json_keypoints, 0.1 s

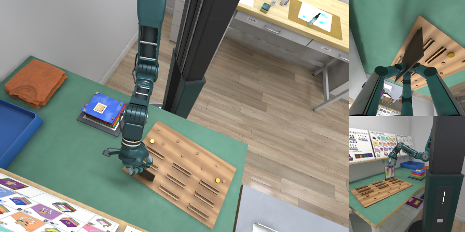R 198 434 153, -20 28 -94, -71 -70 -6, 2, tips 0 -11 153, 7 4 152, -7 4 152. Base. Camera 215 558 863, -25 -39 -89, -95 26 15
{"arm": {"points": [221.8, 399.9, 266.0, 205.7, 441.5, 154.1, 190.1, 426.3, 152.8], "thumb": [0.0, -11.3, 152.8], "index": [7.1, 4.1, 151.9], "middle": [-7.0, 4.0, 152.4]}, "base": [0.0, 0.0, 0.000]}

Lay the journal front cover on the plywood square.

{"arm": {"points": [221.8, 400.0, 270.9, 214.6, 450.4, 159.7, 181.2, 417.7, 156.9], "thumb": [0.0, 16.7, 133.8], "index": [-23.9, -13.9, 124.9], "middle": [24.0, -13.9, 124.4]}, "base": [0.3, -0.1, 0.000]}
